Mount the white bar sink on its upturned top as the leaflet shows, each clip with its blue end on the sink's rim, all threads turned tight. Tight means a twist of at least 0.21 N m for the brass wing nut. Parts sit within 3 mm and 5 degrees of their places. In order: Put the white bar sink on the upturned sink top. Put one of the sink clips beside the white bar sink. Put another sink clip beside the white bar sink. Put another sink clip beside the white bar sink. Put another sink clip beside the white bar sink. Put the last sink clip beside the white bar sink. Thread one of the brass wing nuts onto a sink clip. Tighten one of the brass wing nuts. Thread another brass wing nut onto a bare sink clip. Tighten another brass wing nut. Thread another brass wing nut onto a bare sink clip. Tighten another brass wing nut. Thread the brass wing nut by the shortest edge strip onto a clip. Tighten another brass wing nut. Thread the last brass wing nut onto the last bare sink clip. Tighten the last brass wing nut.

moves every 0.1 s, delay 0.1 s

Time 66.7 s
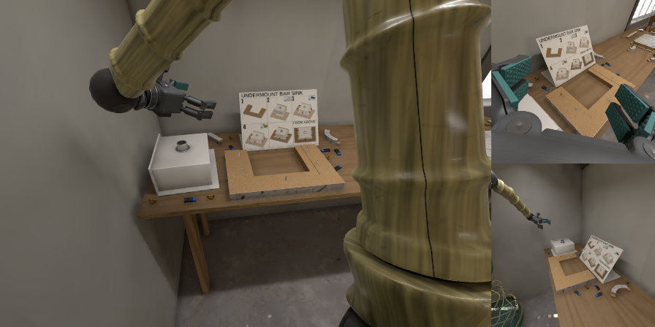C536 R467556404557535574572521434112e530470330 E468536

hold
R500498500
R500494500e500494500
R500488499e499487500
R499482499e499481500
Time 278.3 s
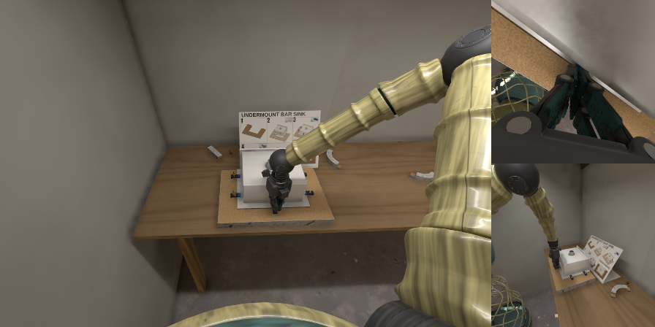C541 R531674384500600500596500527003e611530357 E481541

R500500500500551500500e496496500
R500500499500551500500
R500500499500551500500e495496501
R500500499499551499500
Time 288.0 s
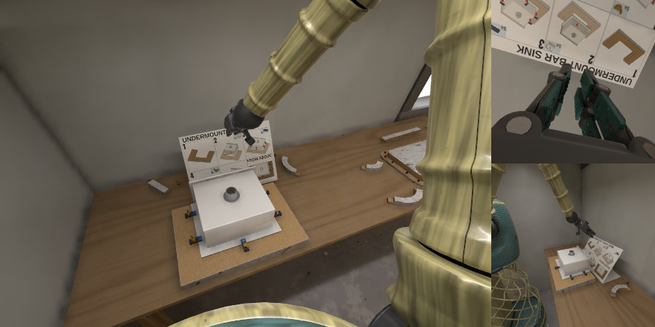C541 R488609423473565571406500465017e559477332 E481541

hold
hold
hold
hold
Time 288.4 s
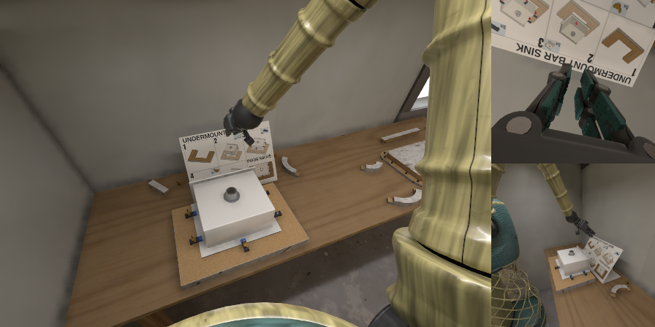C541 R487609423473565571406500465017e559477333 E481541

hold
hold
hold
R499501500500501500527 B500500500
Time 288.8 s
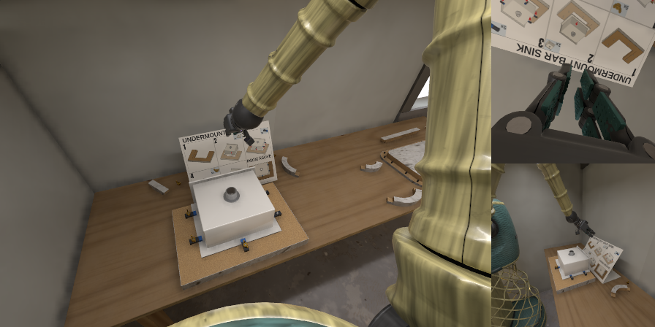C541 R487609424473565571406500465017e559477333 E481541

R492504498499505500500e483500501
R482507497497510499500e467500501
R470512495494515499500e452503502
R462516492493519500500e445507505
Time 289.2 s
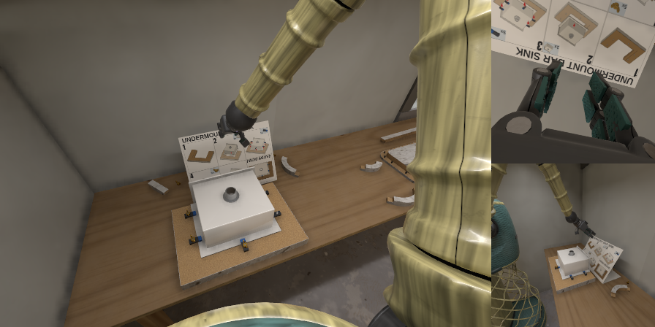C541 R483610423479566572404500472044e551477333 E481541

R456519489493522500500e438511505
R452521487492523501500e448520513
R448523487491524502500e453528518
R446525489491526503500e451533518
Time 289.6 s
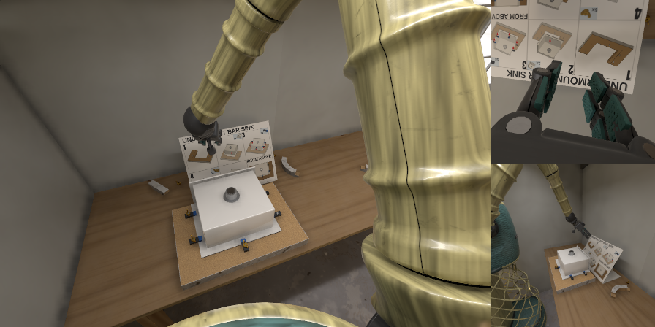C541 R465619419501574567400498504044e528482337 E481541

R444527490492526504500e450538518
R442528492492525504500e453543519
R444530496493525505500e455548519
R446533500493526507500e457552518
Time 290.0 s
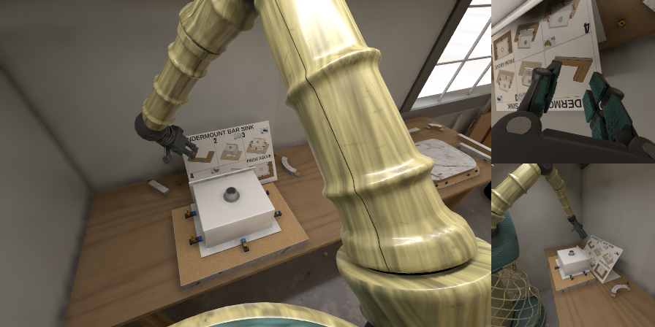C541 R441630415521583552409496542044e506499346 E481541

R450538504493529509500e461558519
R454543507494533510500e467565520
R467548512495539513500e477566521
R483551518496545516500e490560521
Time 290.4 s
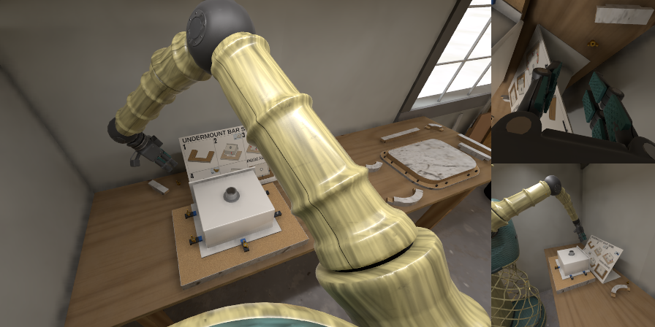C541 R418647416530590531438494578044e489525354 E481541

R501550521499548518500e501544518
R514547522502548518500e511530517
R516536519504541515500e515517514
R512523513505529511500e506503505
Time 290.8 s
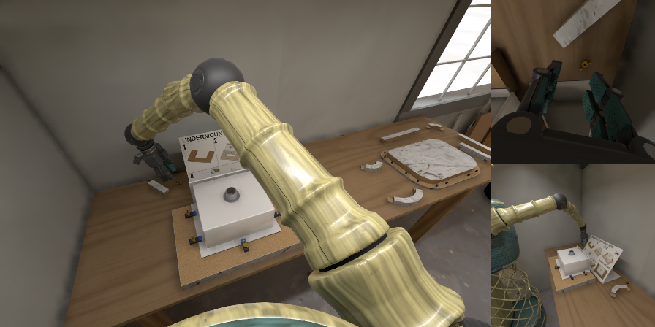C541 R415668424521597509506490599044e487546362 E481541

R509516507504521507500e484491488
R507513506504519506500e467488476
R502510506505519505500e461491470
R499508505505517505500e461497471
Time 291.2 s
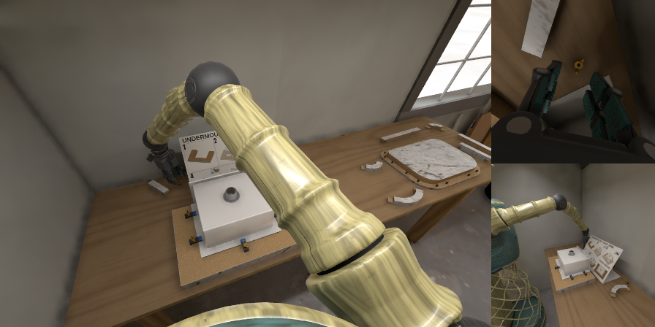C541 R419678428511599508544487589044e481546358 E481541

R499504503503511503500e474500480
R500501501e491500492
Re497500498
hold
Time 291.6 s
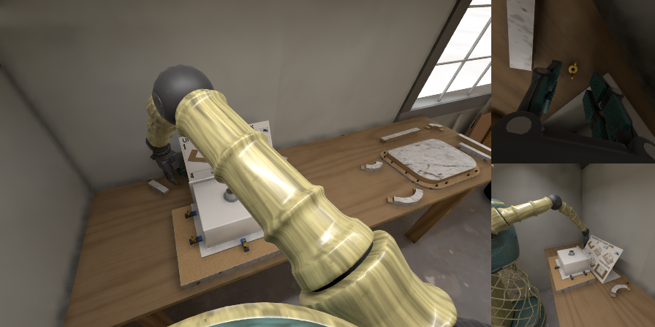C541 R419680430509599511560486579044e471545350 E481541

hold
hold
hold
hold
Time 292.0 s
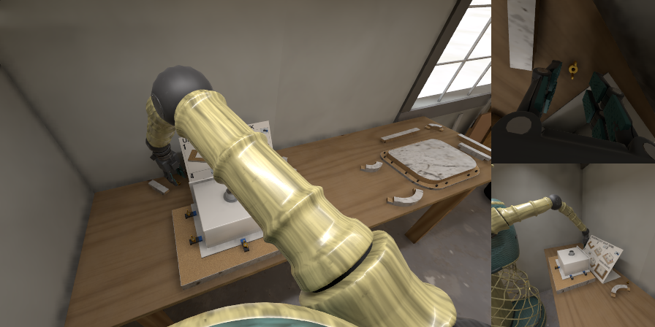C541 R419680430509599511559486579044e470545350 E481541

R499499499
hold
hold
hold
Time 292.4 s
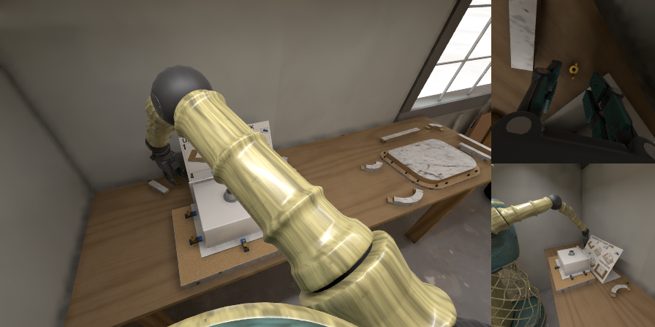C541 R419680430509599511559486579044e470545350 E481541

R499507503500495501481
R497515506500490501500
R497518505500492500500
R498516502501496500500
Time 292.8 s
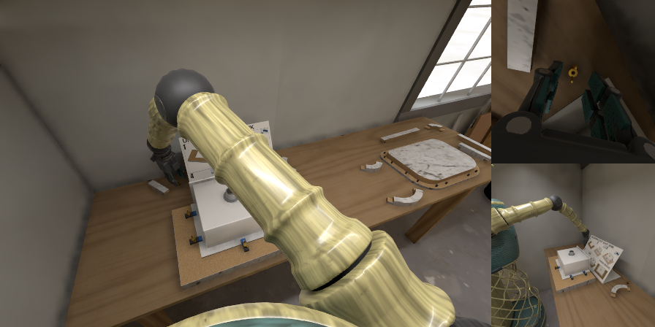C541 R418683431507599512554486583032e471548352 E481541

R500509500
R500502499
hold
hold
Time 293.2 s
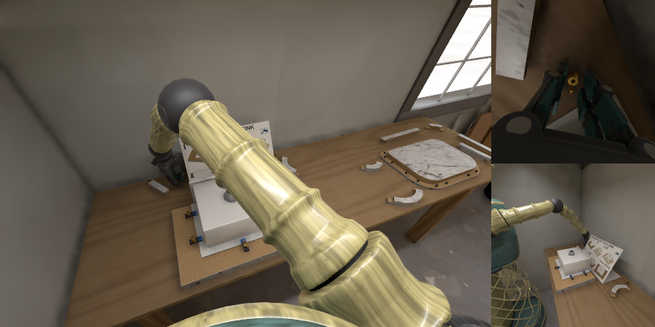C541 R418687431507599513551486585025e471552352 E481541

R500500500500500500475
hold
hold
hold
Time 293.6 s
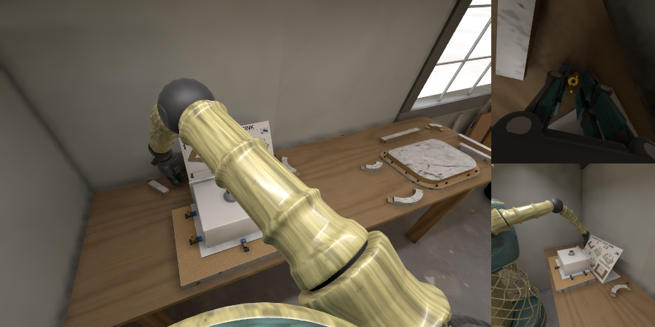C541 R418687431507599513551486585011e471552352 E481541

hold
hold
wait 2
R500490499500499500500
R499481495500497500500
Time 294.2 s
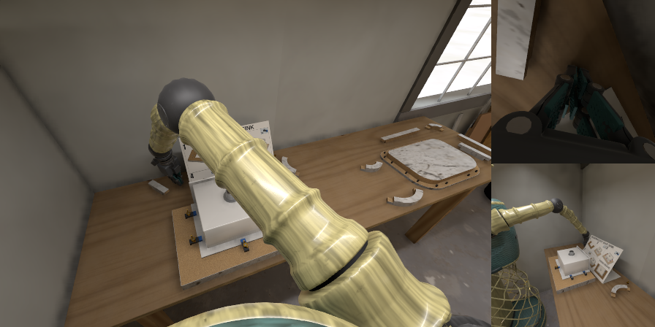C541 R418687431507599512550486585003e471552352 E481541

R494474482499487500500
R489473467499475500500e507462491
R489470456499464500500e513454491
R490467449499455500500e521451493
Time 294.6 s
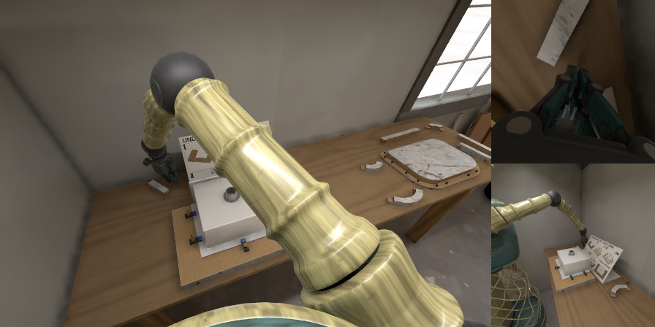C541 R415676421503599514526486596003e472539349 E481541

R495466450498449499500e531454499
R501467454498446499500e540462507
R508469463498445499500e549469515
R515470471498445499500e556478522
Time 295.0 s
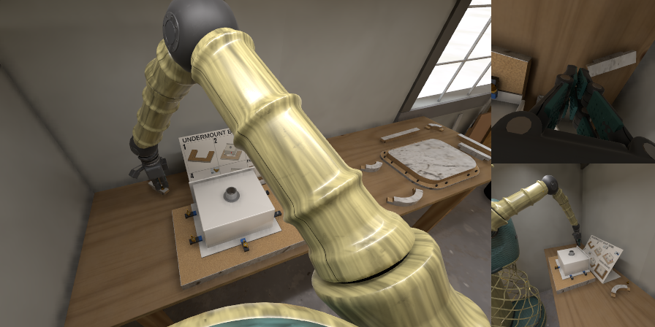C541 R413661401494599512451487586003e484519347 E481541

R523471480498446498500e564487527
R531473488498446498500
R537474496498446498500
R542475502499447498500e572506526
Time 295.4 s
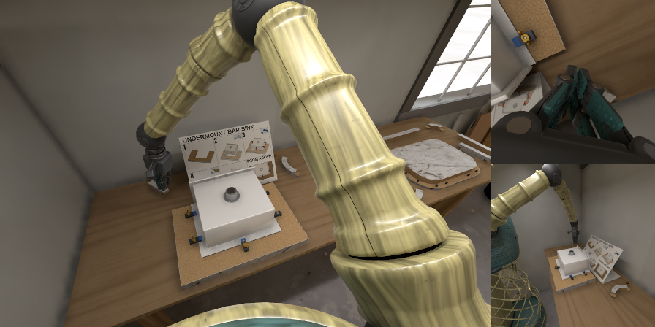C541 R424649392490599503403490523003e509511356 E481541

R546478506500449498500e571510523
R548480509500450498500e568513519
R551481512500450498500e566514514
R554482515500451498500e564514510
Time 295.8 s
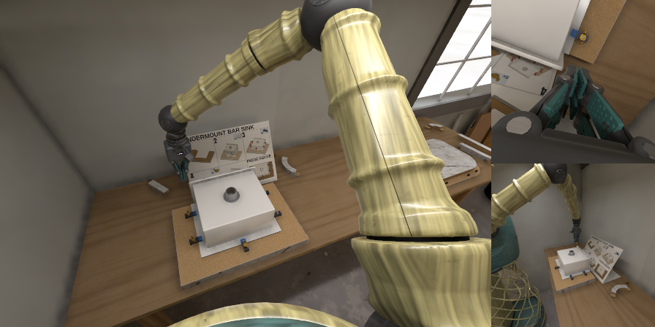C541 R444639395492600497415492449003e540514365 E481541

R555483516501451498500e562514506
R556484516501451498500e559513502
R557486515501452498500e557513498
R558488515501453499500e556513495
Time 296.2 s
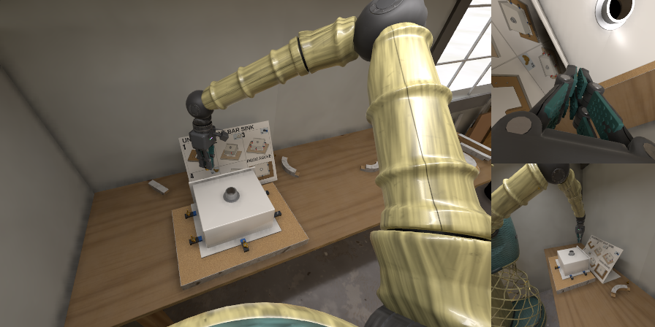C541 R467631401497600495472494404003e567519367 E481541

R558490514501453499500e556514493
R558494510501453499500e554515491
R558498507501453499500e553516488
R555504503501452499500e552519486
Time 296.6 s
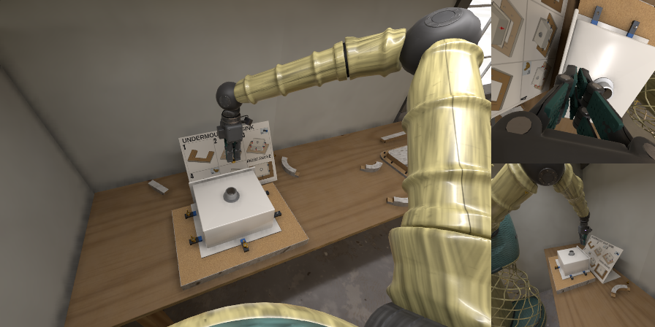C541 R492628405500600496541496409003e592525364 E481541

R552511500501451500500e549522486
R547521497501451500500e544524487
R540529494501451500500e538526489
R534538493501450500500e531528491
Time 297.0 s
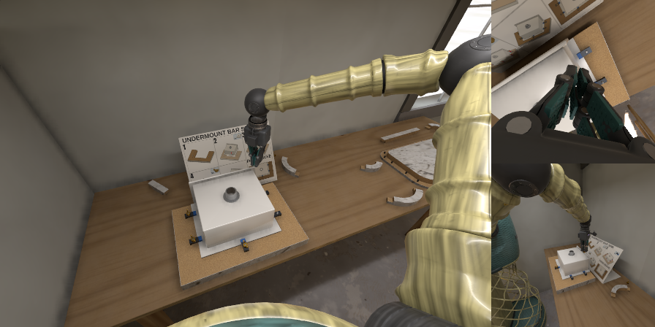C541 R514634405501600499592498461003e613534358 E481541

R528546493500449500500e523529495
R522550494500451500500e518529498
R516549495500455501500e512526500
R512543496500462501500e507521501
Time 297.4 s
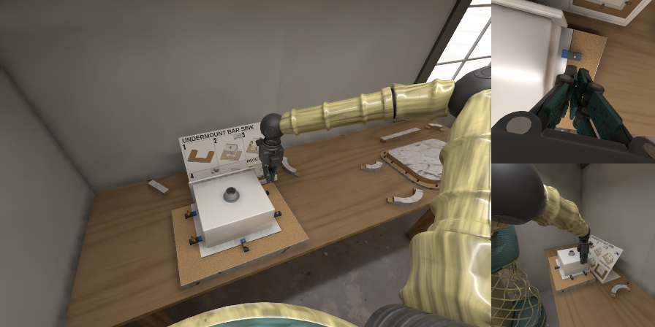C541 R525654402501600500594499534003e624547355 E481541

R507532497500472501500e503516502
R504520498500482500500
R501509499500492500500
R500502499500498500500
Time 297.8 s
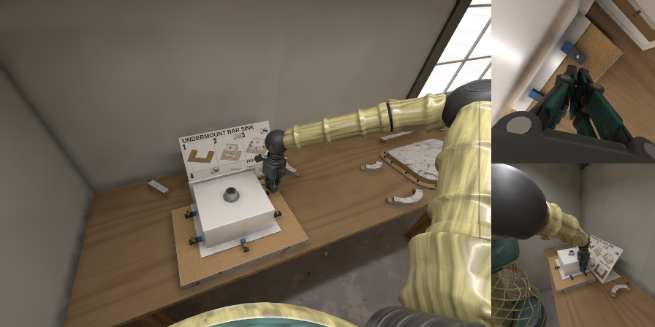C541 R528667401500600500575500566003e626554356 E481541

hold
hold
R499499500
hold
R498499500
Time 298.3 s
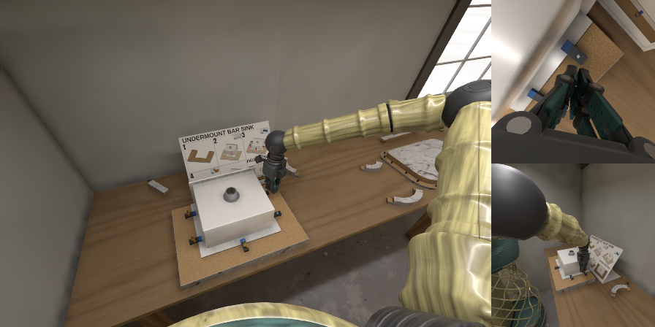C541 R528667401500600500575500567003e626554356 E481541

R498499500
hold
hold
R494503506
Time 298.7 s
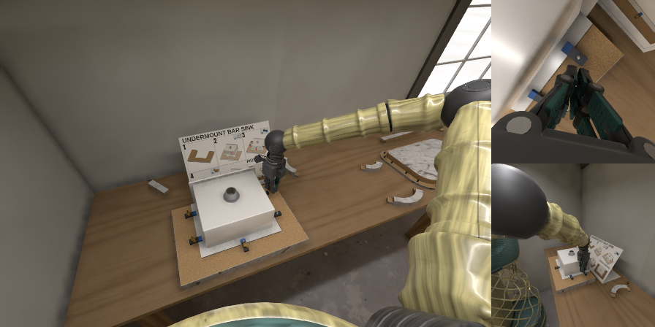C541 R528667401500600500575500567003e625554356 E481541

R489508512
R488510513
R490509509
R495505504501499500500
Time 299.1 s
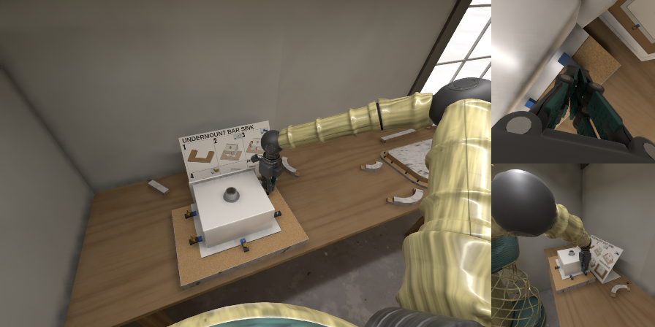C541 R525670405500600500575500567003e620555360 E481541

hold
hold
R499499500
hold
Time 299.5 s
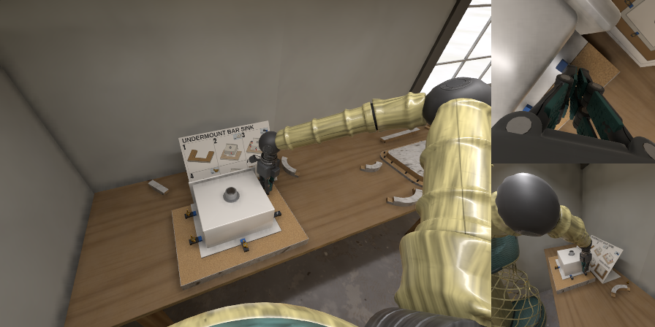C541 R523671406500600500574500567003e618555361 E481541

R499500500500501500500
R499501500
R499502500
R499503500
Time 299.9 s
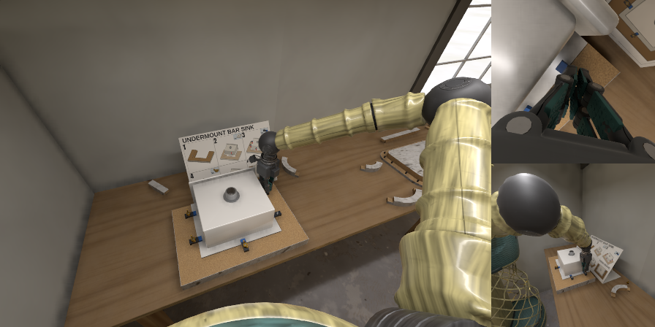C541 R523671407500600500575500567003e618555361 E481541

R500504499
R500504499
R499503500e500505501
R499504500
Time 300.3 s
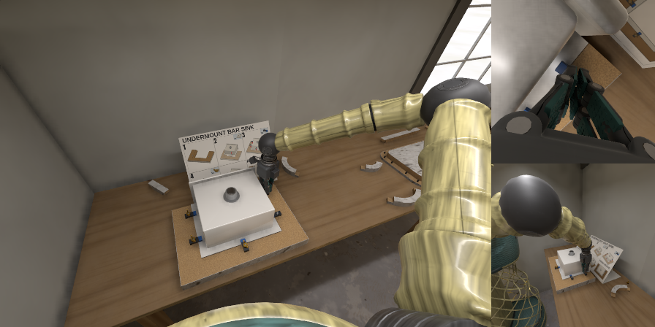C541 R523673407500600500575500567003e618555362 E481541

hold
R499501499500500500500
hold
hold
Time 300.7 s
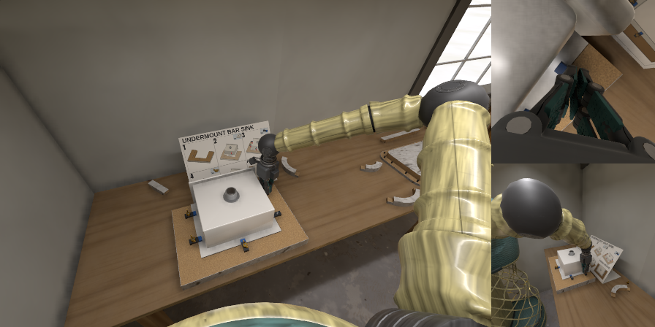C541 R523674407500600500575500566003e617557362 E481541

R499501500500521500500
R499501500500543500500e500499500
R499501500500550501500
R499501500500551501500e500500500
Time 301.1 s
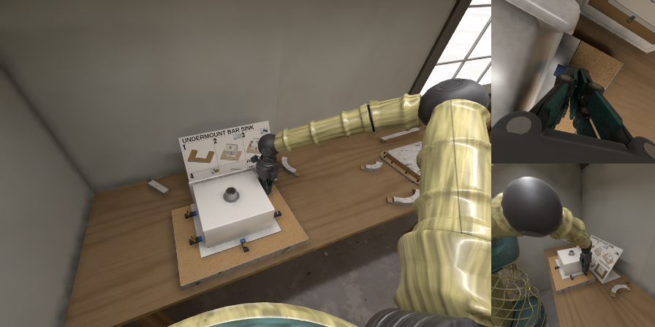C541 R523674407500600500592500540003e617556362 E481541

R499501500500551500500
R499501500500551500500e500499500
R499501500500551501500
R499501500500551501500e499499500
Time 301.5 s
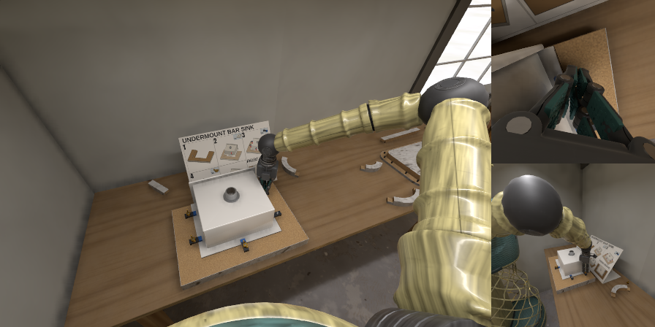C541 R523674407500600500594500466003e617555362 E481541

R499501500500551500500
R499501500500551500500e498498501
R499501500500552501500
R499501500500552501500e500499500
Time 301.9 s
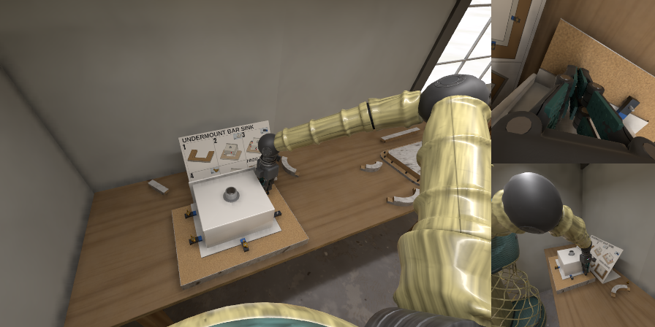C541 R523674407500600500544500410003e616554362 E481541

R499501500500551501500
R499501500500550501500e499499500
R499501500500551501500
R499501500500551501500e500499500
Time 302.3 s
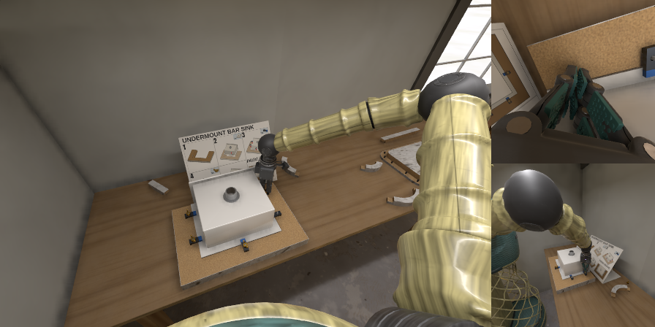C541 R523674407500600501469501405003e615553363 E481541

R499501500500551501500
R499501500500551501500e500499500
R499501500500550501500
R499501500501550500500e500499500
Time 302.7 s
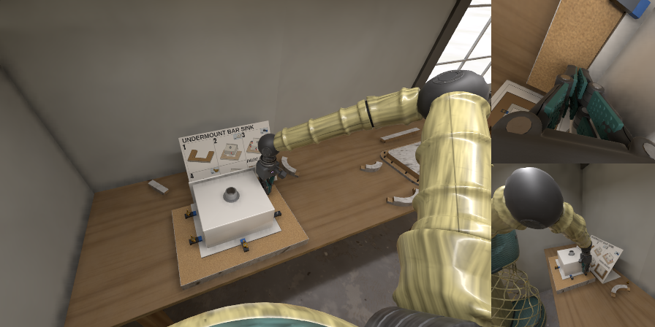C541 R523674407500600500411500454003e614552363 E481541

R499501500501551500500
R499501500500551501500e499497500
R499501500500551501500
R499501500501551500500e497498501
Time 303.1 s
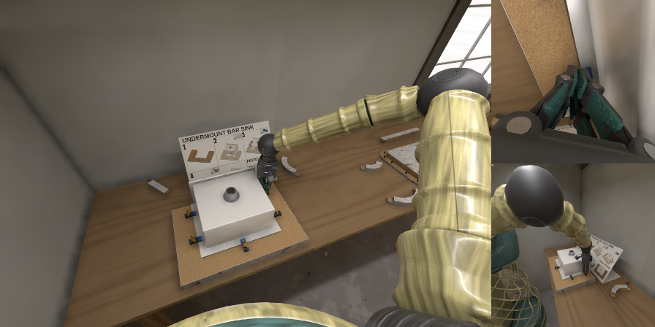C541 R523674407501600500404500529003e613550363 E481541

R499501500500550500500
R499501500500550501500e499498500
R498501499501551501500e486481502
R498501500501551501500e470464504
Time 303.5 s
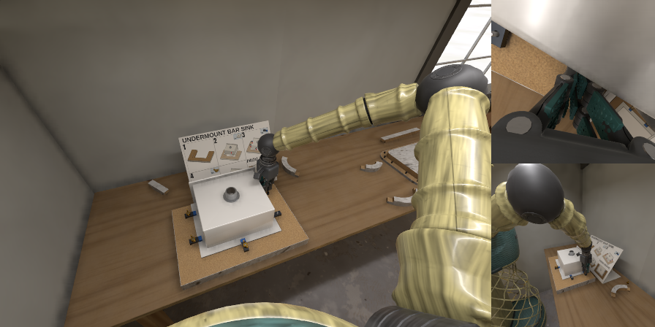C541 R523674407501600500451500587003e612549363 E481541

R498501500500542500500
R499501500500525500500
R499501500500512500500
R499501500500507500500
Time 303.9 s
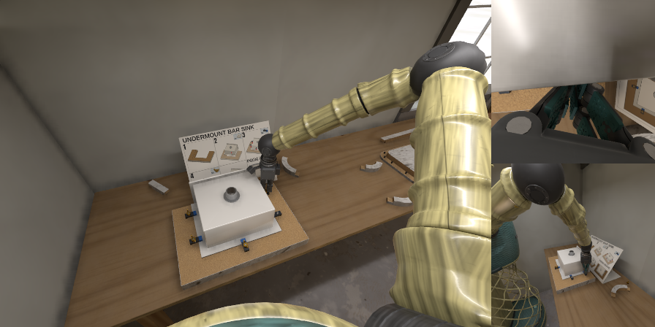C541 R524674407501600500509500600003e605538364 E481541

R499501500500507500500
R499501500500507500500
R498501500500507500500
R496503497499506501500e479485503
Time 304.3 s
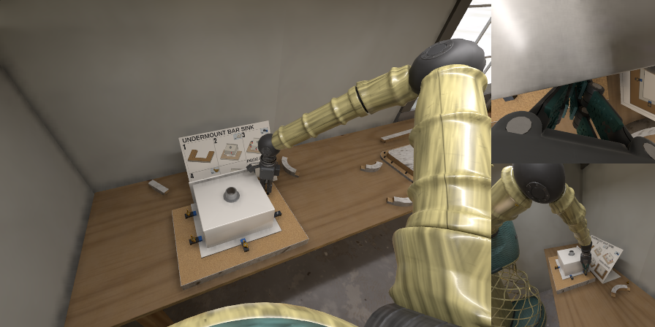C541 R523674407501600500520500598003e603537364 E481541

R496503498499506501500e453461503
R498501499501506500500e446457501
R499501500501507499500e461472499
R499501500500507499500e472484500
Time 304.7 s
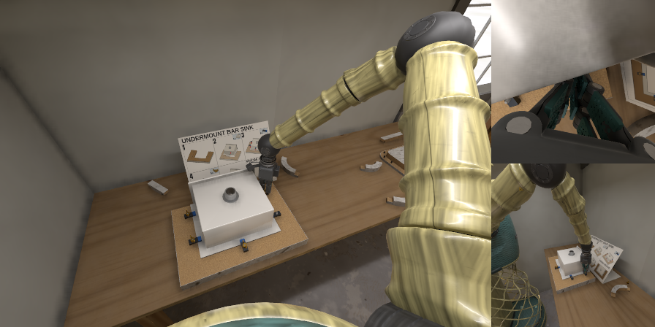C541 R523675407499600500530500595003e588525365 E481541

R499501499499507500500e472485500
R499500500500507500500e469484499
R498500499500507499500e471486499
R498500500500507499500e472488499
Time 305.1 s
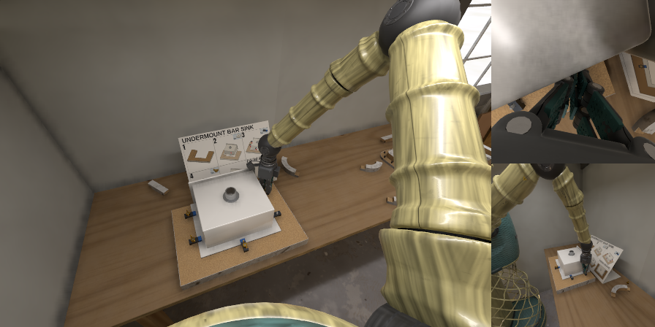C541 R523674407500600499541501591003e576517364 E481541

R499501499500513500500e458483497
R499501499500522500500e443479494
R498501499500527499500e440483493
R498500500500527499500e446488493
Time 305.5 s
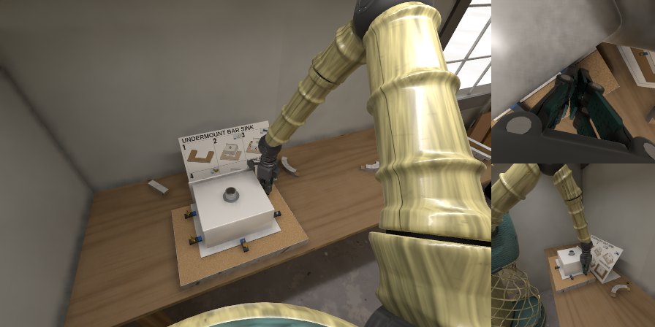C541 R523674407499600499560501580003e560511363 E481541

R499500500500518499500
hold
R499500500500501500500
hold
